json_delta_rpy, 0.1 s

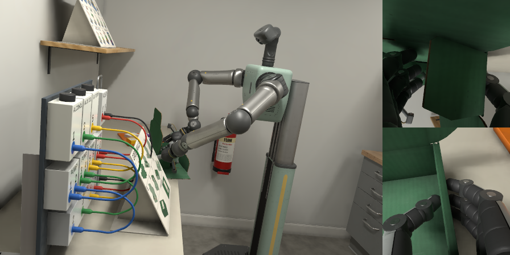R 556 -112 890, 75 5 -66, 12 -99 6, 6, tips 0 -15 143, 23 8 146, 0 8 146, -23 9 146. L 542 83 884, 30 -78 -55, 93 37 -2, 73, tips 0 49 145, 23 -47 146, 0 -42 147, -23 -42 147. Base. Camera 579 1816 1451, -9 -97 -21, -99 6 13

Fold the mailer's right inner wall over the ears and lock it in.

{"right": {"position": {"x": 0.1, "y": -0.1, "z": -0.4}, "grip": 0.00}, "left": {"grip": 0.57}}
